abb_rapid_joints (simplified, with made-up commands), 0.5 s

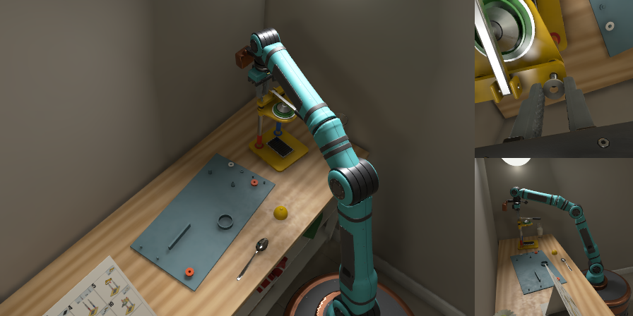R joints 1 16 61 0 103 -13, 794 -7 322, 0 0 -100, -21 98 0, 23. Base. Camera -181 640 1347, 56 -31 -77, -49 -87 0
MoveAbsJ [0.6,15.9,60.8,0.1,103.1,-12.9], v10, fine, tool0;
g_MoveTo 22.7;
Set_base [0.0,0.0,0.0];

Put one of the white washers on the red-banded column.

MoveAbsJ [0.6,15.2,63.1,0.1,101.4,-12.9], v30, fine, tool0;
g_MoveTo 10.4;
Set_base [-0.1,-0.1,0.0];
